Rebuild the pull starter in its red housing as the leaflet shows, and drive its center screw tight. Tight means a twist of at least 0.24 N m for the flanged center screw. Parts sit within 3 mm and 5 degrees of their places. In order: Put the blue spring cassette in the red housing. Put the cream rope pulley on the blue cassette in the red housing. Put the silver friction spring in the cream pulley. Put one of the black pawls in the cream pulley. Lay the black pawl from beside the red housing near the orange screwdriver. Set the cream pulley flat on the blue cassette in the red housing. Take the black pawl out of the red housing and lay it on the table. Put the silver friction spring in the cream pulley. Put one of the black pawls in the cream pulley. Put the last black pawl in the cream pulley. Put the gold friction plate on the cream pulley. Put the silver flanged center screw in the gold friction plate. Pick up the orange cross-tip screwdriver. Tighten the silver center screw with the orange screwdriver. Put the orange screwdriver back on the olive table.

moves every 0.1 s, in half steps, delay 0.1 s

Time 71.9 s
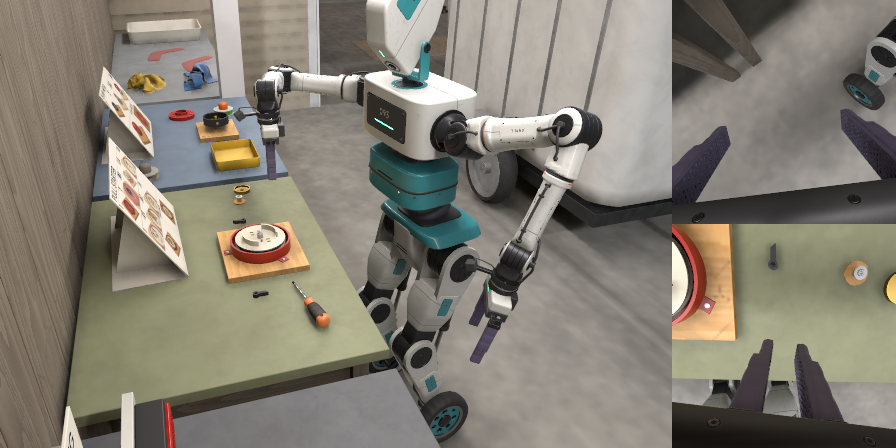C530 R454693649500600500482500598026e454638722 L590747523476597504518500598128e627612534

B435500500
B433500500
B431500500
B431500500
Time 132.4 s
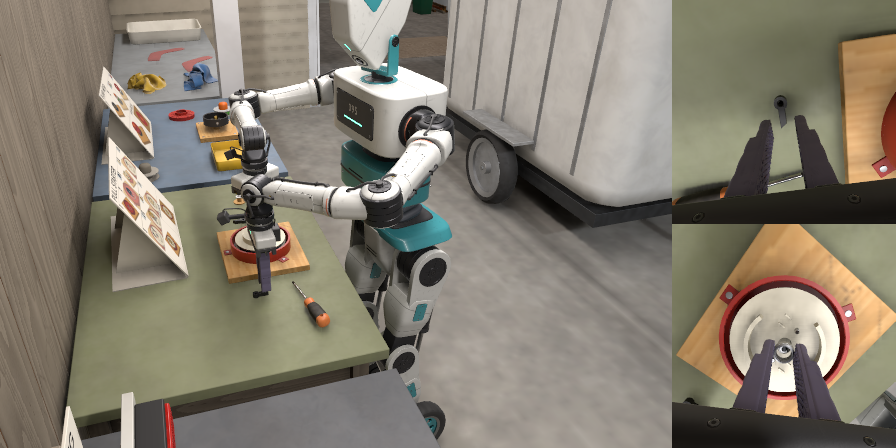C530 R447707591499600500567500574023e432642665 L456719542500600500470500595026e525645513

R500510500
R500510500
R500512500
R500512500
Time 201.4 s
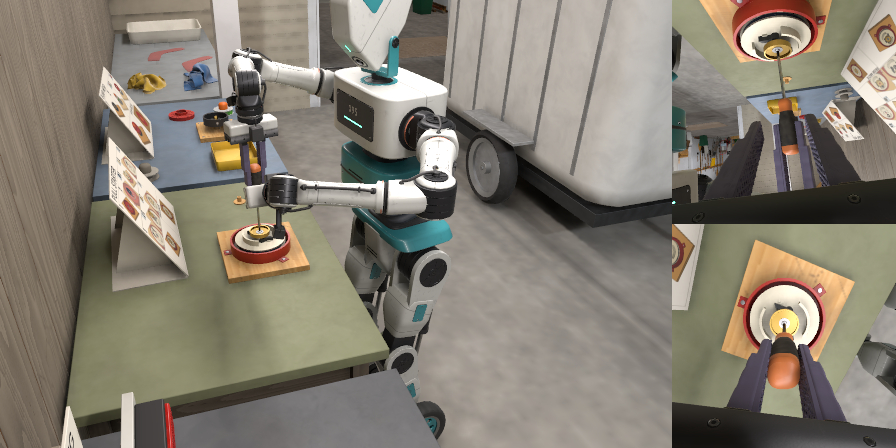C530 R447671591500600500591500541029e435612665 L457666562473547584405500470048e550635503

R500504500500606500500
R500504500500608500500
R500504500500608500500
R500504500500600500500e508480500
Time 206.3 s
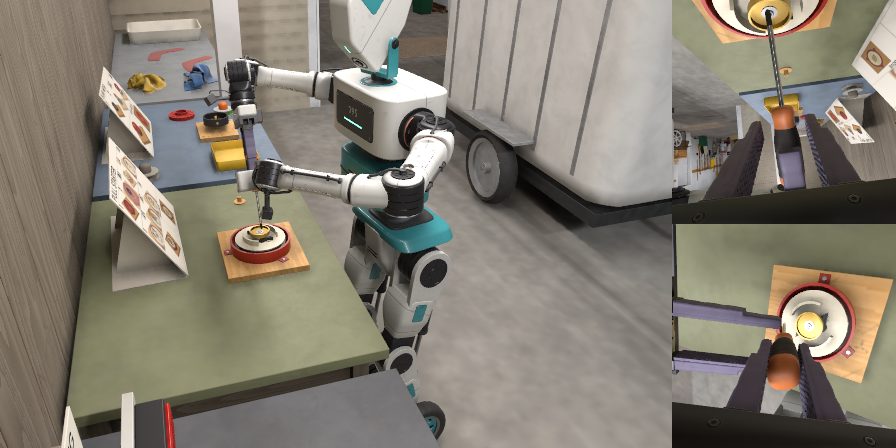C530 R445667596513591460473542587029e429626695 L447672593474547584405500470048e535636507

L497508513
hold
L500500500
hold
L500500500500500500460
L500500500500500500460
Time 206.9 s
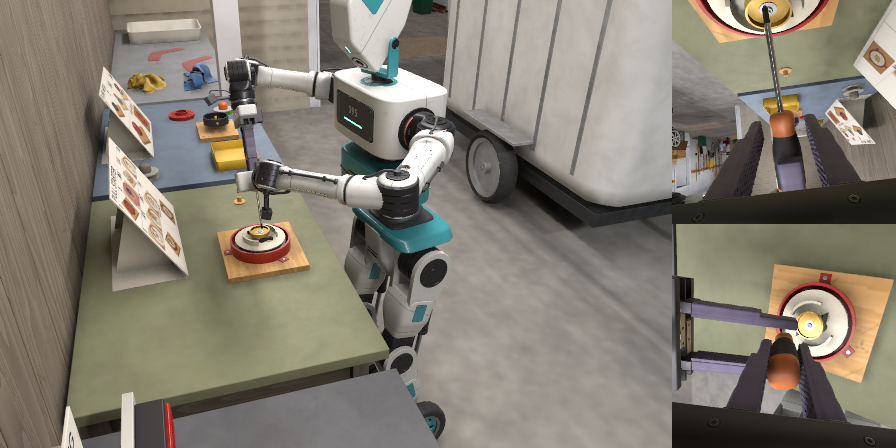C530 R446667596513591461472542587029e429625694 L446673596473547584405500470048e532637508

L500500500500500500460
hold
L500500500500500500470
hold
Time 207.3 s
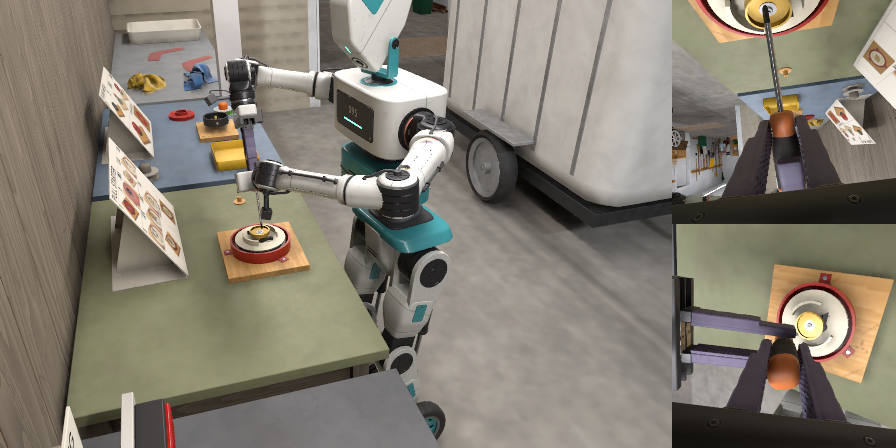C530 R446667596513591461472542587029e429625694 L446673596474547584405500470028e532637508

hold
hold
hold
hold
hold
R500500500500500500523
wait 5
L500498500
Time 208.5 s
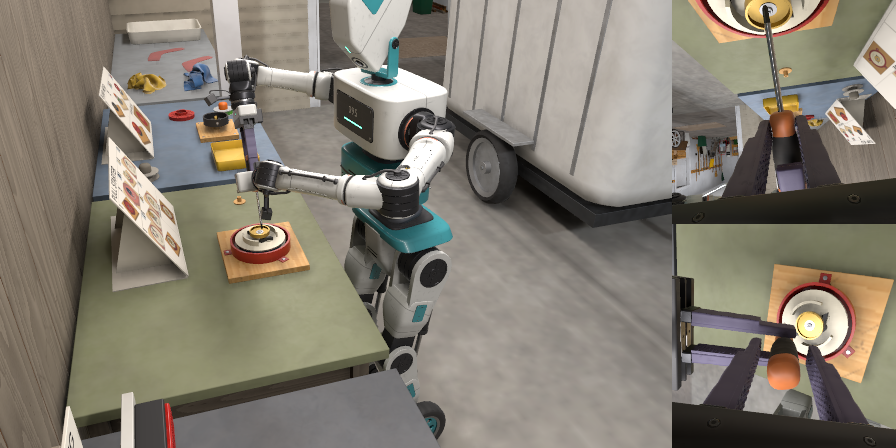C530 R446667596513591461472542587052e429625694 L446673596474547584405500470028e532637508

hold
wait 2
R495474512e503482512
R492448523
R493436529
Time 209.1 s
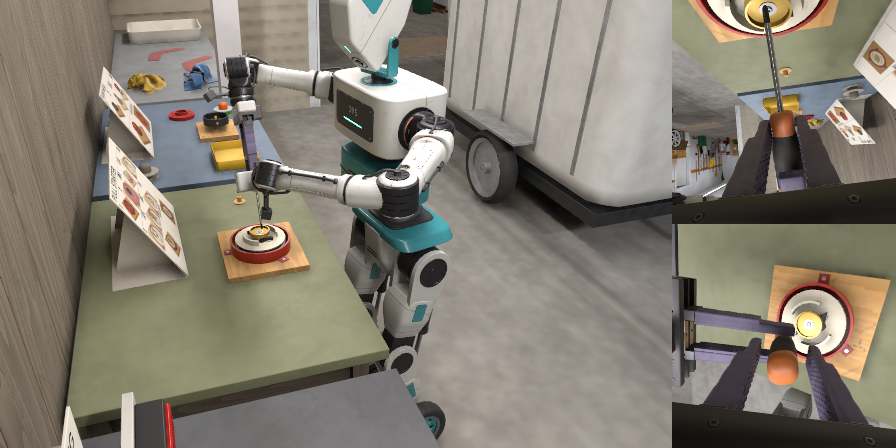C530 R445663597513591460472542587052e430624695 L446673596474547584405500470028e532637508

R493438527 L501502498500502500500
R490440525 L512508484493518498500
R492444523 L529516469487538497500
R496466516 L543524451479558499500
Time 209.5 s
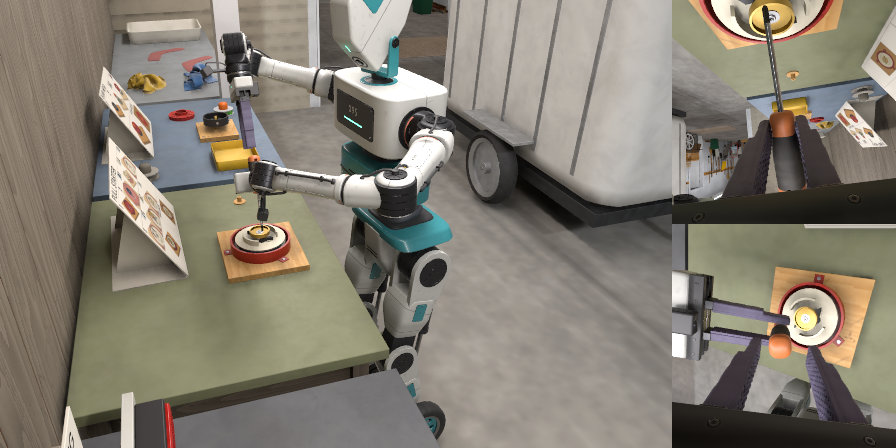C530 R443649603513591460472542587052e431619699 L448674593482550585402500479029e531637509

R499490504 L554530438473572499500
L555532429472576503500
L554534425473578507500e441478541
L553534421472580512500e446472539
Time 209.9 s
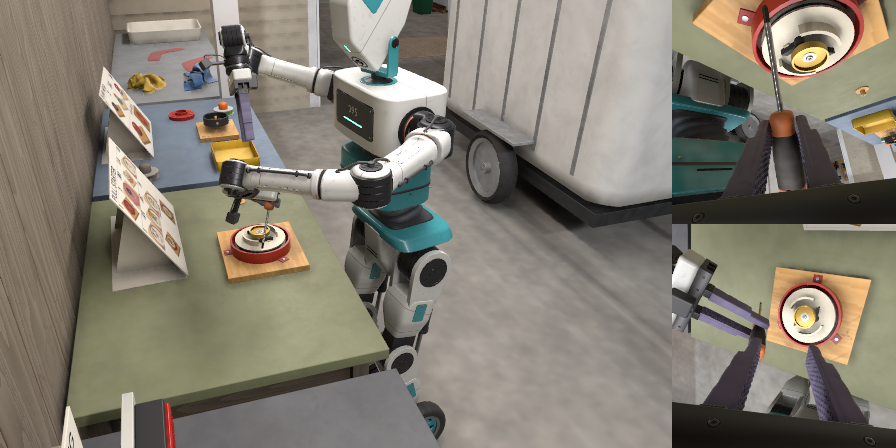C530 R443646605513591461472542587052e432617699 L459681580523565572405499532029e519636515

R501500502 L549534420473580516500
L547534421476578519500
L543534420479578520500e497472505
L539536421483580523500e511464495
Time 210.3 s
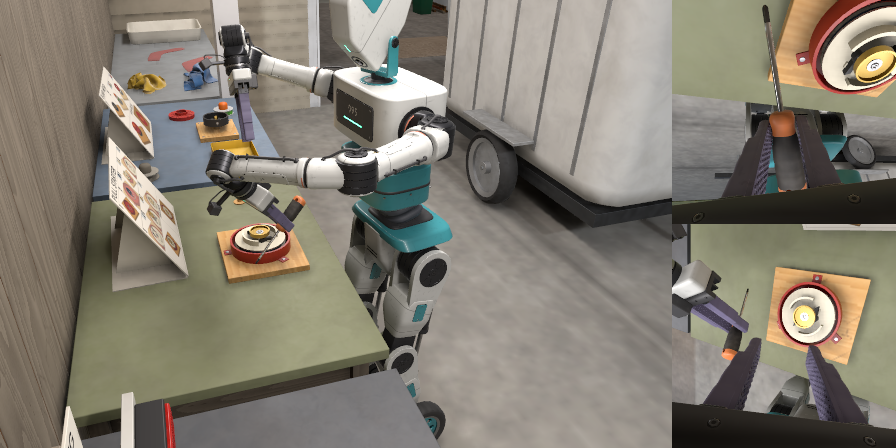C530 R443646605513591461472542587052e432617699 L470689563547580537440499580029e512631521

L535536422488580526500e528476480
L533538425493578527500e545488467
L530540428497576528500
L527542432502576529500
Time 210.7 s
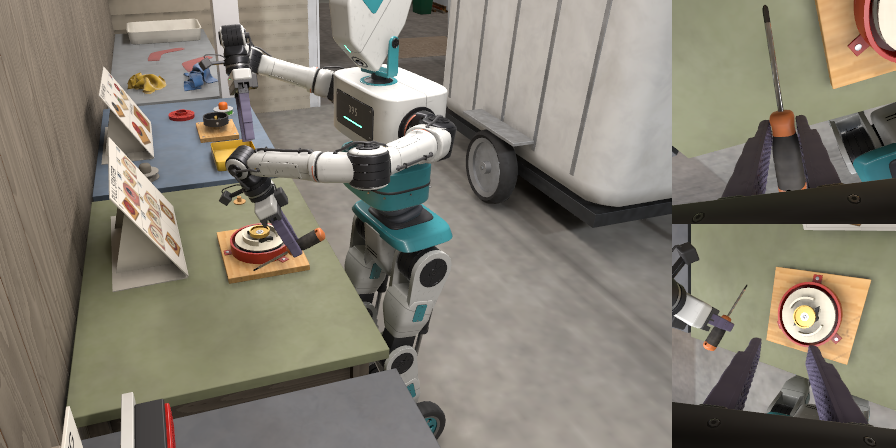C530 R443646605513591461472542587052e432617699 L478697546541591502496500600029e518626517

L524544437505578528500
L524550444511578526500
L521554449515576523500
L518560458516576522500
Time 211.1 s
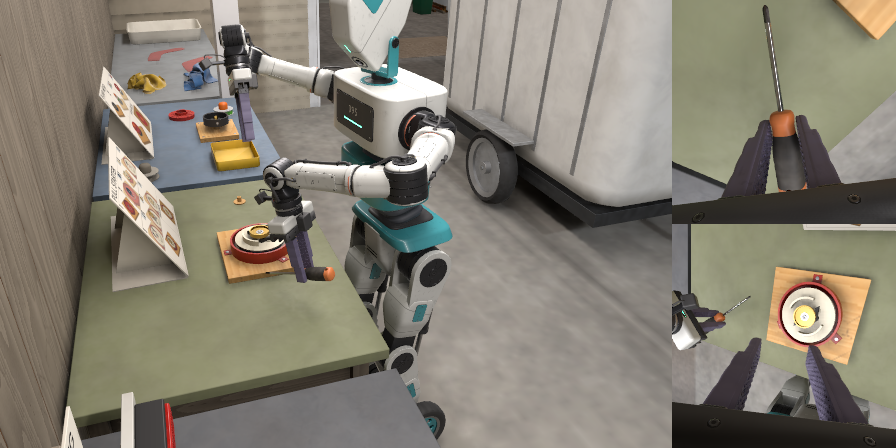C530 R443646605513591460472542587052e432617699 L483708532517598490553499585029e536630507

L512564470520574519500
L508554483516560514500
L503538495510542508500
L500528500505522503500
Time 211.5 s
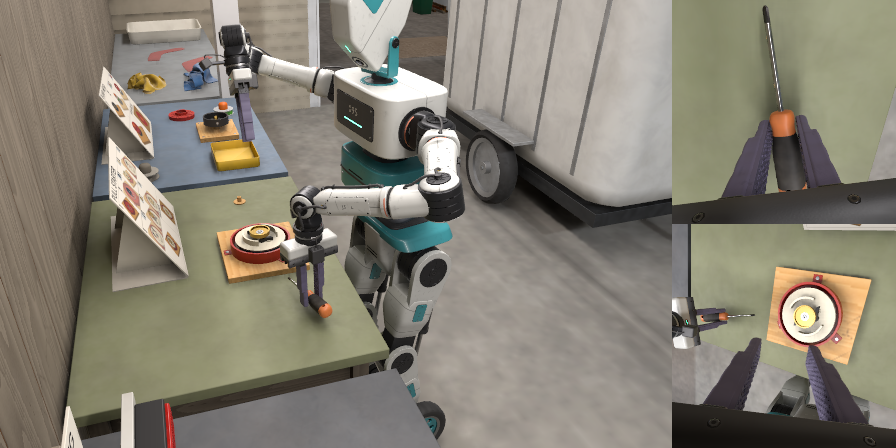C530 R443646605513591461472542587052e432617699 L486721527501600499587500549029e554636503

L500520500
L500514500
L500508500
hold
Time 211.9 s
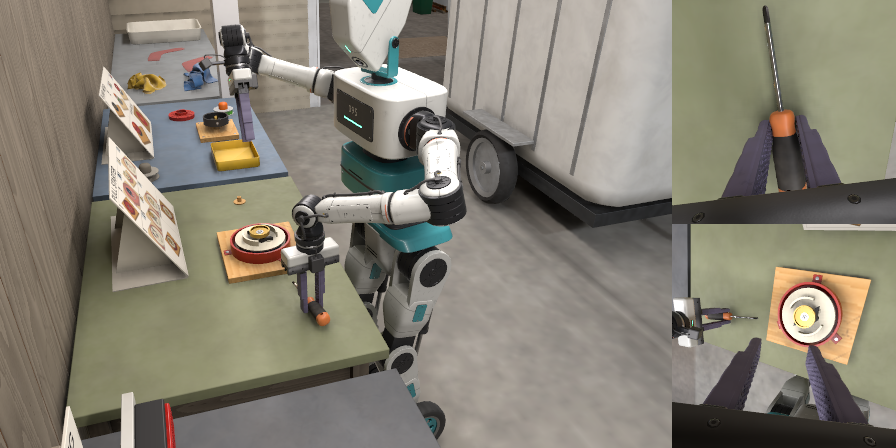C530 R443646605513591461472542587052e432617699 L486725527500600500590500544029e554638503

hold
L500500500500500500522
hold
hold
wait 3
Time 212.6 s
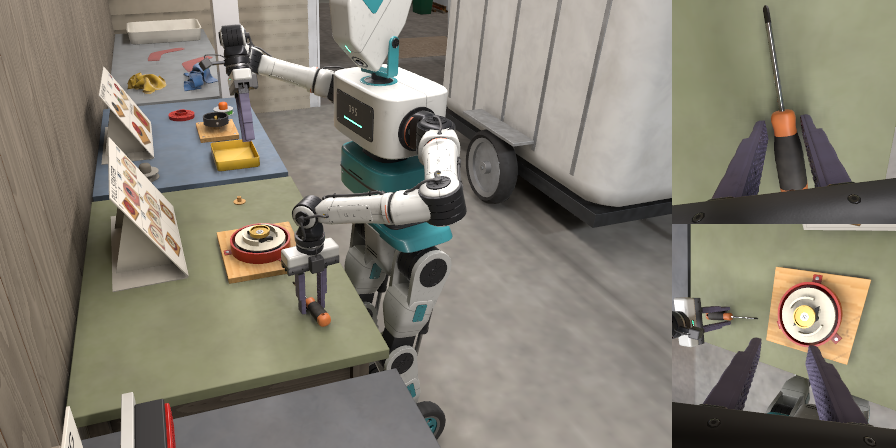C530 R443646605513591461472542587052e432617699 L486725527500600500590500544049e554638503

L500496500
L500476500
L500452500
L500430500
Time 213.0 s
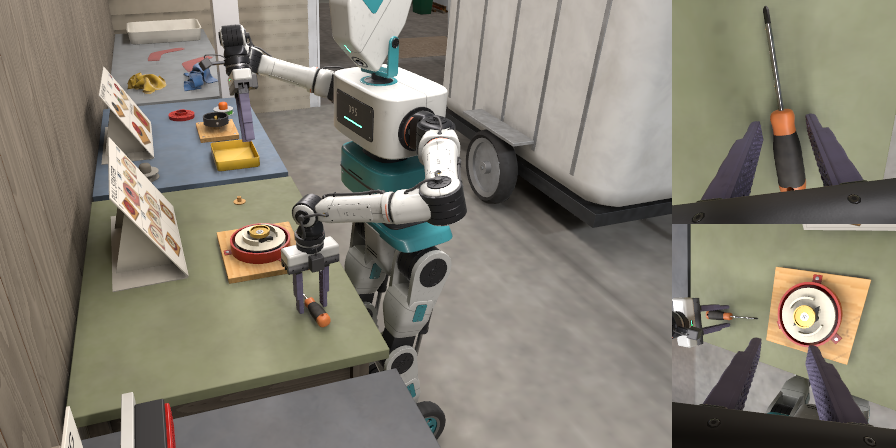C530 R443646605513591461472542587052e432617699 L486723527500600500590500544051e555638503

L500418500e508468500
L500426500e506468500
L500442500
L502468499
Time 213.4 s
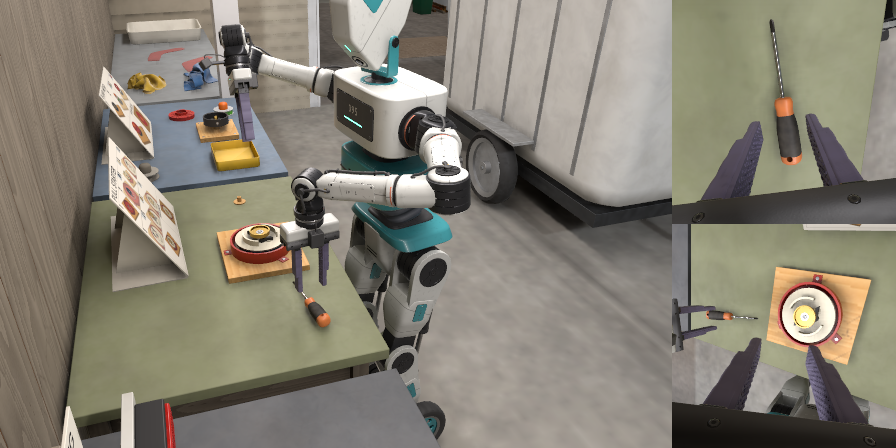C530 R443646605513591461472542587052e432617699 L486707527499600500590501544051e557632503

L500490500
hold
hold
hold
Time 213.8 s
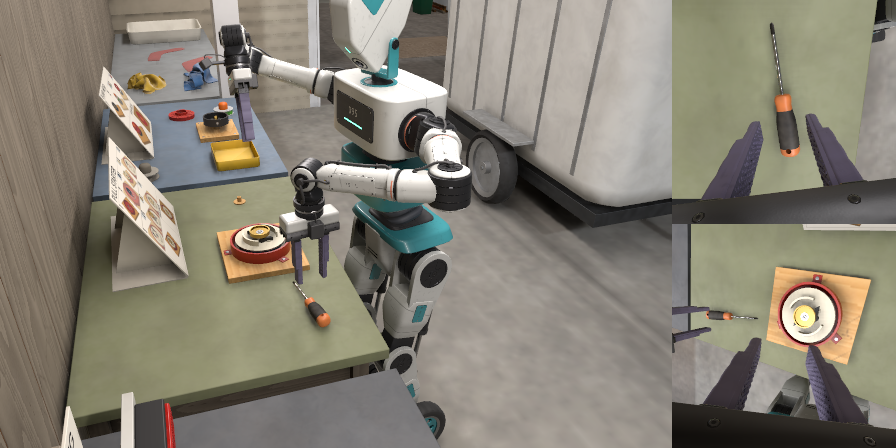C530 R443646605513591461472542587052e432617699 L486703527500600500590500544051e557630503

L500500500
hold
hold
hold
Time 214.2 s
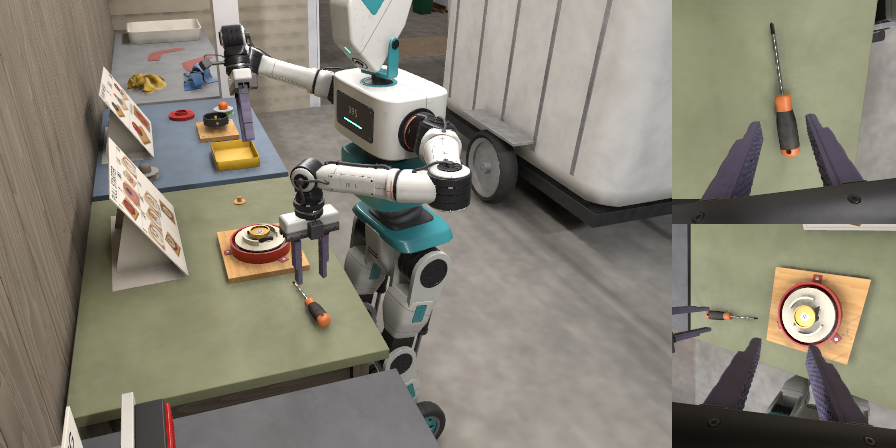C530 R443646605513591461472542587052e432617699 L486703527500600500590500544051e557630503

hold
hold
hold
hold
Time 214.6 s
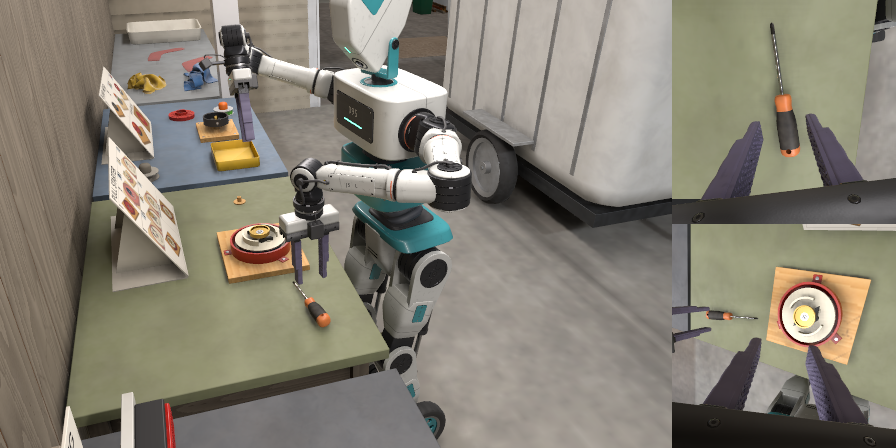C530 R443646605513591461472542587052e432617699 L486703527500600500590500544051e557630503

done
